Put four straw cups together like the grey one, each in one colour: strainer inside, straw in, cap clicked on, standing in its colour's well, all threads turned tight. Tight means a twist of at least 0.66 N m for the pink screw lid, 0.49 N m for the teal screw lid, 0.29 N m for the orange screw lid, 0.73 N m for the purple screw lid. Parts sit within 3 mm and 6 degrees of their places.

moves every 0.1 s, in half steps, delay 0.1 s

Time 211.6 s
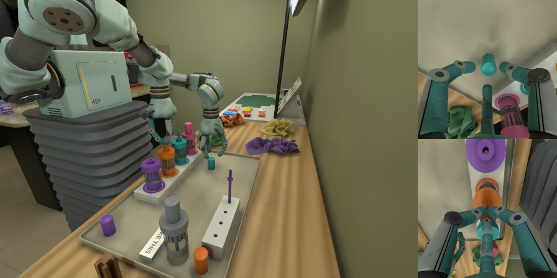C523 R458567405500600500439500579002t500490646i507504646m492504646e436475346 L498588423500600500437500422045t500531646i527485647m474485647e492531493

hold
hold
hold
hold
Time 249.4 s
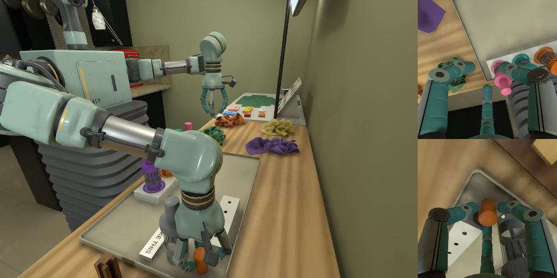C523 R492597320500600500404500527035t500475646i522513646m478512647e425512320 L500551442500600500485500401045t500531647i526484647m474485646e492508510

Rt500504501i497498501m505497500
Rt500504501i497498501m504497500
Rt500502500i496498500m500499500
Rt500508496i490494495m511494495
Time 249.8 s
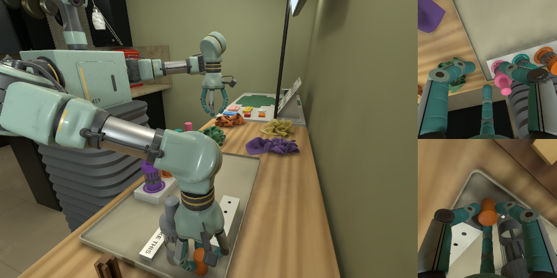C523 R492597320500600500404500527028t500479648i520512647m482511647e425512319 L500551442500600500485500401045t500531647i526484647m474485646e492508510

R499494501t500517491i480488488m522488487
R499474501t500520489i476486484m526486483
R499448501t500516492i481488489m521488487
R497416503
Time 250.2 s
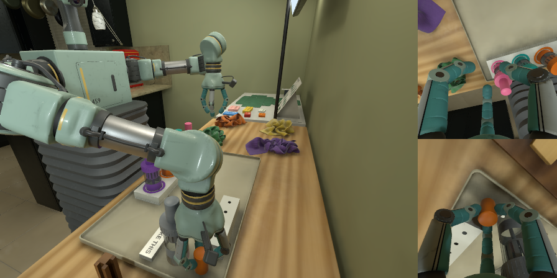C523 R492594320500600500404500527024t500480646i518511646m483510646e425510319 L500551442500600500485500401045t500531647i526484647m474485646e492508510

R496394501t500515493
R496374501
R496368501
R497368503
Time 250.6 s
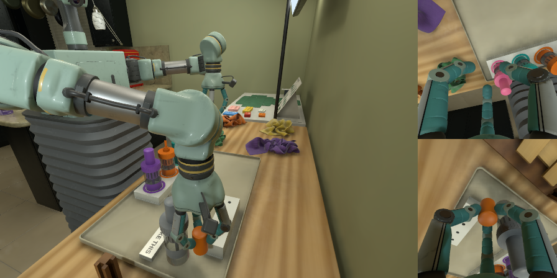C523 R492576320501600500404501527024t500480646i518511646m483510646e422499318 L500551442500600500485500401045t500531647i526484647m474485646e492508510

R497376506
R492392518
R484408535
R471428566
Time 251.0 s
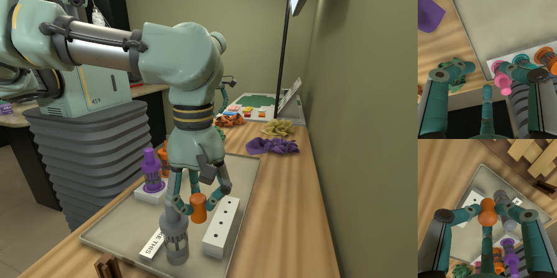C523 R491559321501600500404501527024t500480646i518511646m483510646e421491319 L500551442500600500485500401045t500531647i526484647m474485646e492508510

R461442592
R453460613
R449472623501498501500
R446484626t500516492i480488488m522488487
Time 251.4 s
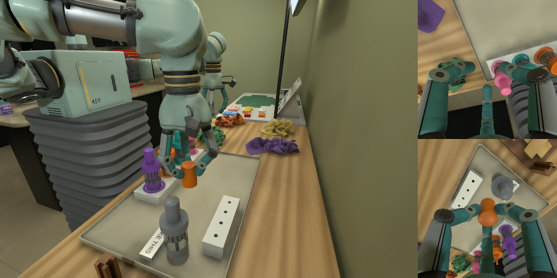C523 R485550338501600500404501527024t500480646i518511646m483510646e416482319 L500551442500600500485500401045t500531647i526484647m474485646e492508510

R447490627t500519491i478486486m525487485
R447494627t500521489i475485484m527486482
R447494627t500522488i474484482m528485480e520482527
R447494627500500500500t500516492i480488488m522488487
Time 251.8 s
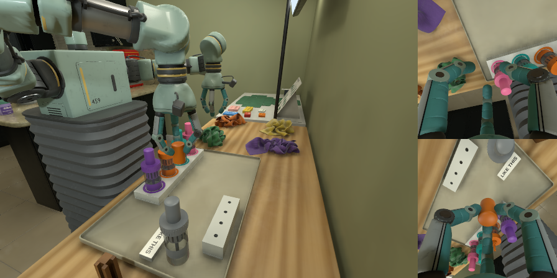C523 R477549356500600500404500526024t500481646i518511646m483510646e417480321 L500551442500600500485500401045t500531647i526484647m474485646e492508510

R447496627t500515493i482488490m520489489
R447496627500498500500i482489489
R447496627
R447496627
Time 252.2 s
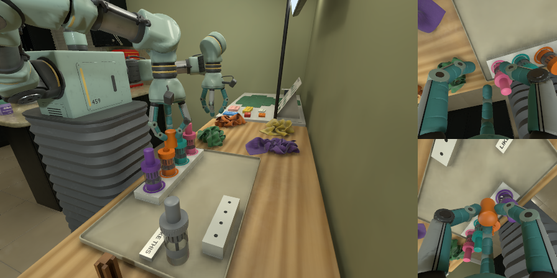C523 R468548380500600499403501526024t500480646i518511646m483510646e422476328 L500551442500600500485500401045t500531647i526484647m474485646e492509510

R447496624
R449496617
R455496606
R462496585
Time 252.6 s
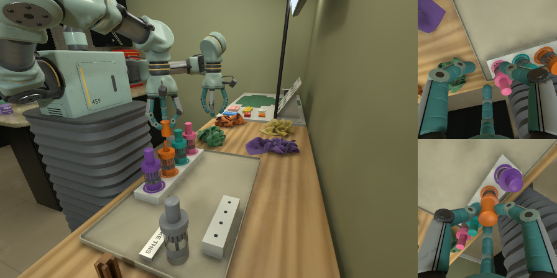C523 R460548400500600499403500525024t500480646i518511646m483510646e430474338 L500551442500600500485500401045t500531647i526484647m474485646e492509510

R473496562
R484496535
hold
R494498503
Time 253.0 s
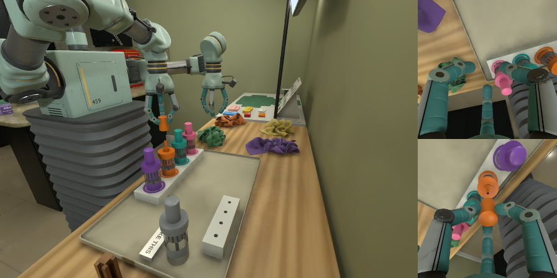C523 R457548408500600500403500525024t500480646i518511646m483510646e433474343 L500551442500600500485500401045t500531647i526484647m474485646e492509510

hold
hold
hold
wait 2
R499498499
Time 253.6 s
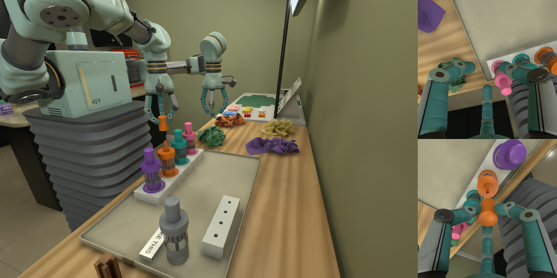C523 R457548408500600500403500525024t500480646i518511646m483510646e434474344 L500551442500600500485500401045t500531647i526484647m474485646e492509510

hold
R497498497
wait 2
R499508496
R499520490
R502536484
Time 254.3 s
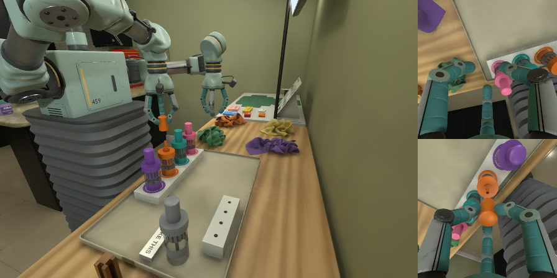C523 R457549408500600500403500525024t500480646i518511646m483510646e434475343 L500551442500600500485500401045t500531647i526484647m474485646e492509510

R501548480
R500554483
R499556490
R497550497
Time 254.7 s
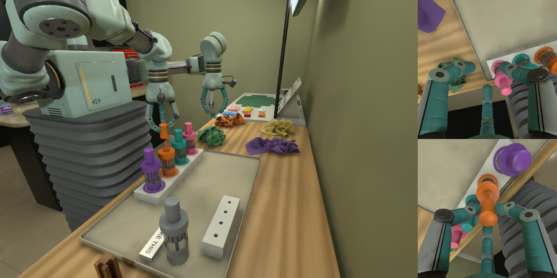C523 R458555405500600500403500525024t500480646i518511646m483510646e435478341 L500551442500600500485500401045t500531647i526484647m474485646e492509510

R497542500500496500500
R497530500500484500500
R497518500500468500500
R497510500500458500500
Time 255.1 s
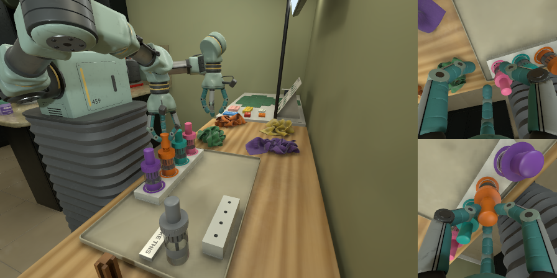C523 R458564405500600500402500521024t500480646i518511646m483510646e437484341 L500551442500600500485500401045t500531647i526484647m474485646e492509510

R494506500500452500500
R496504498500452500500
R496504498500452500500
R496504498500452500500
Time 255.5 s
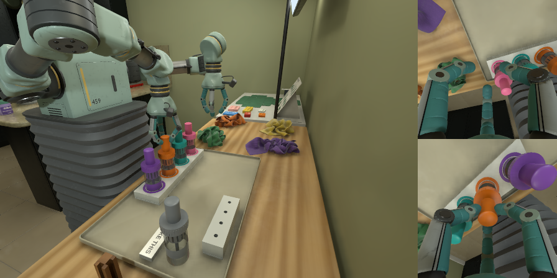C523 R458565405500600500400500495024t500480646i518511646m483510646e437484342 L500551442500600500485500401045t500531647i526484647m474485646e492509510

R497504500501454499500
R497502500501466499500
hold
hold
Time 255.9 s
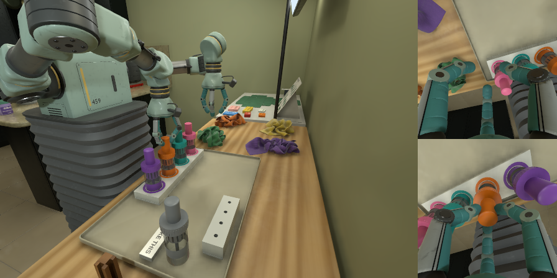C523 R458566405500600500404500473024t500480646i518511646m483510646e437484342 L500551442500600500485500401045t500531647i526484647m474485646e492509510

hold
hold
R496504498
R496512498
R496518498
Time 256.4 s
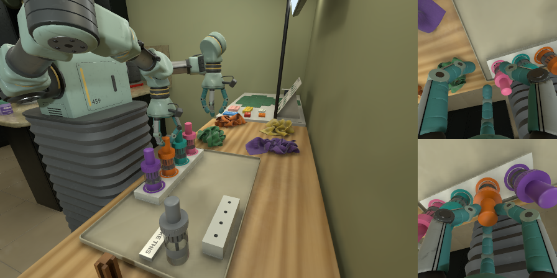C523 R458566405500600500405500470024t500480646i518511646m483510646e437484342 L500551442500600500485500401045t500531647i526484647m474485646e492509510

R497522500
R496526498t500517492i478488488m523487486
R497530497t500519490i476487486m525486484
R497528497t500521488i474484483m527484481
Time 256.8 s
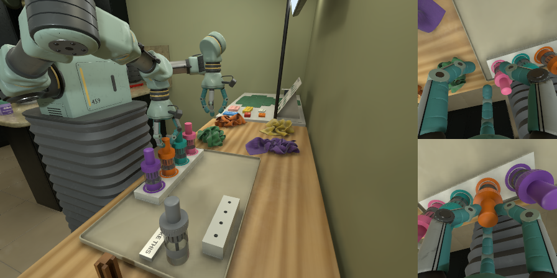C523 R458568405501600500404501470024t500481646i518511645m484510645e438485342 L500550442500600500485500401045t500531647i526484647m474485646e492509510

R497526497m527484482
R497514497t500521489e504504504
R497502497i474485484
R497492497
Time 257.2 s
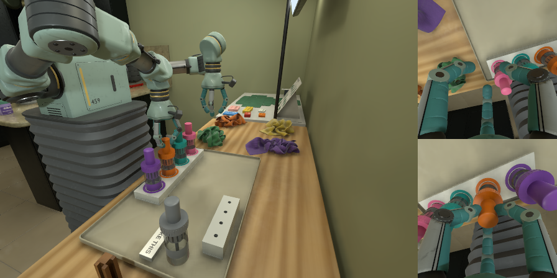C523 R458568405501600500405501470023t500481645i518511644m484510645e438484342 L500551442500600500485500401045t500531647i526484647m474485646e492509510

R496486498
R496482498
R494482500
hold
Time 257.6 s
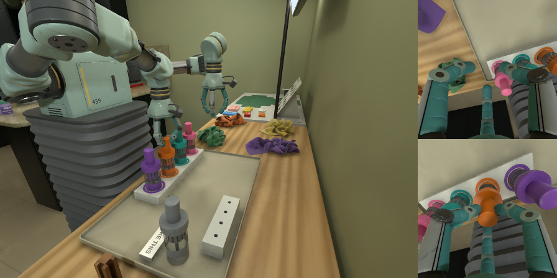C523 R458566405500600500404500470024t500481645i518511645m484510645e437483342 L501551442500600500485500401045t500531647i526484647m474485646e492509510

hold
R497494500
R499496499
hold
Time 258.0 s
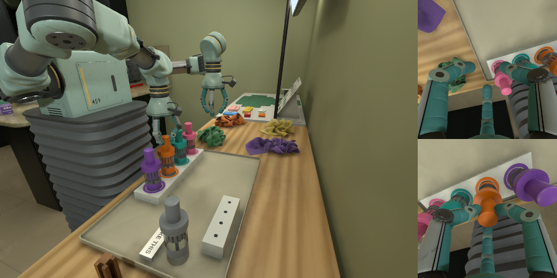C523 R458565405500600500405500470024t500481645i518511645m484510645e437482342 L500551442500600500485500401045t500531647i526484647m474485646e492508510

hold
hold
R497502500
R497508500
R497510500
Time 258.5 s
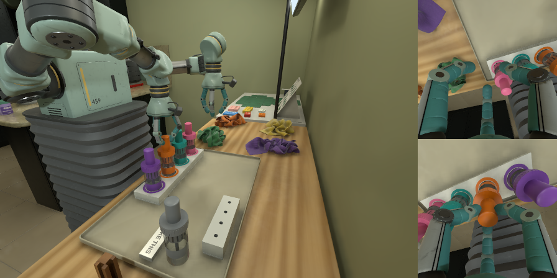C523 R458565405500600500404500470024t500481645i518511645m484510645e437482342 L500551442500600500485500401045t500531647i526484647m474485646e492508510

R497510500
hold
hold
hold
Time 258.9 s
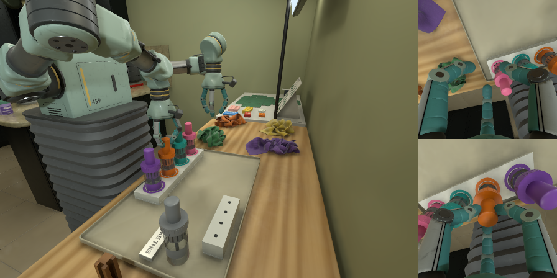C523 R458567405500600500404500470024t500481645i518511645m484510645e438484342 L500551442500600500485500401045t500531647i526484647m474485646e492508510

hold
R497496500t500511495i486491493m515492492
Rt500501500i499500500m501500500
R497494500t500499500i501501500m499501500
R496492498t500498500i502501500m498501500
R496478498t500497499i503501499m497501499
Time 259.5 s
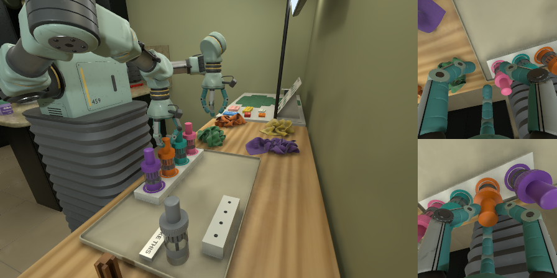C523 R458567405500600500404500470028t500479646i520512646m482511646e437483342 L500551442500600500485500401045t500531647i526484647m474485646e492509510

R496460498t500491500i507504500m492504500
R499434499t500486501i512507501m487507501
R497414497t500488501i510505501
R499404487t500492501i506503501
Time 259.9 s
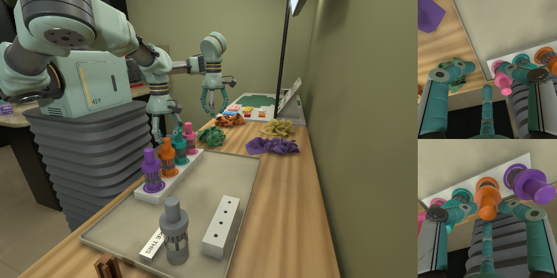C523 R458562405500600500405500470044t500470646i526515646m475515646e436480342 L500551442500600500485500401045t500531647i526484647m474485646e492508510

R499404473m496502500
R503416456
R503428445i501501500
R503446448
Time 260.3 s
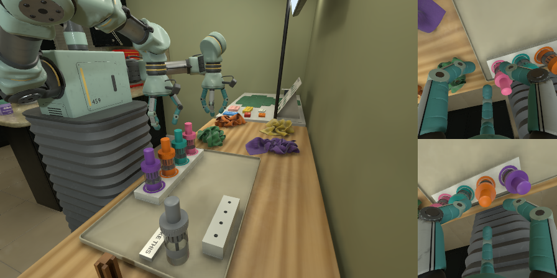C523 R458547401500600500405500470059t500462647i532518646m468519647e429471339 L500551442500600500485500401045t500531647i526484647m474485646e492508510

R501460458
R498478474
R497488489
hold
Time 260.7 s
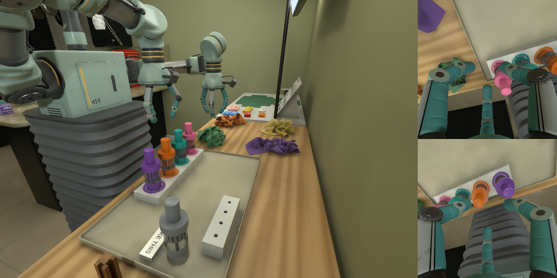C523 R459540394500600501405500470060t500462647i533519646m467519647e423468334 L500551442500600500485500401045t500531647i526484647m474485646e492509510

hold
L497498500
hold
hold
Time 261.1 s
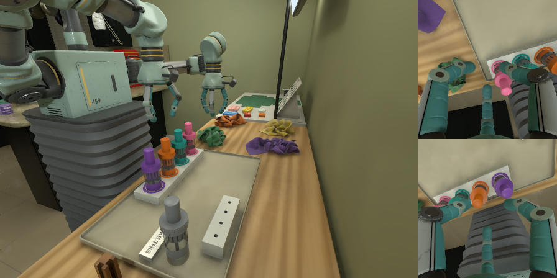C523 R459539394500600500405500470060t500462647i533519646m467519647e423468334 L500551442500600500485500401045t500531647i526484647m474485646e492509510

hold
hold
hold
hold
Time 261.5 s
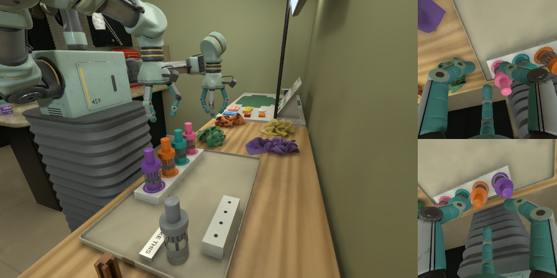C523 R459539393500600500404500470060t500462647i533519646m467519647e423468334 L500551442500600500485500401045t500531647i526484647m474485646e492509510

hold
hold
hold
hold
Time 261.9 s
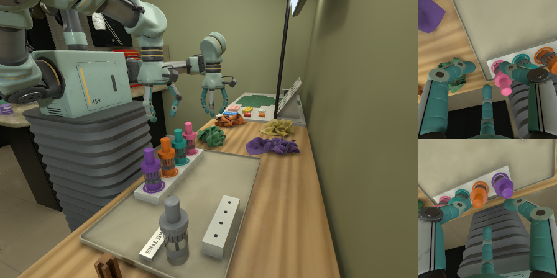C523 R459539394500600500404500470060t500462647i533519646m467519647e423468334 L500551442500600500485500401045t500531647i526484647m474485646e492509510

done
